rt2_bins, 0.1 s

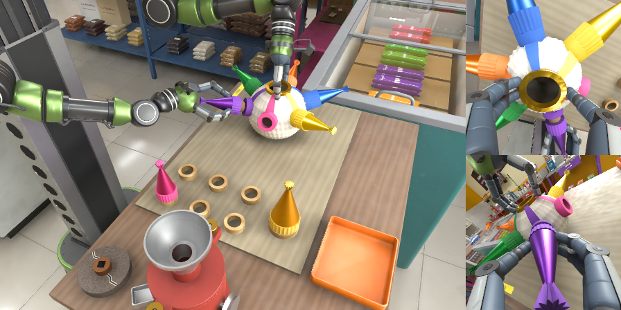R 465 172 121, 83 49 -27, 33 -82 -48, 35, tips 0 -26 145, 12 26 147, -12 26 147. L 596 254 166, 2 2 -100, 22 -97 -2, 66, tips 0 42 145, 12 -41 145, -12 -42 146. Base. Camera 858 -540 688, -34 64 -69, 90 44 -3

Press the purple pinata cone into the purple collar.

0 131 130 127 128 128 128 213 128 128 128 128 128 128 128 128 128 128 128 128 128 128 128 151 128 128 128 128 128 128 128 128 128 128 128 128
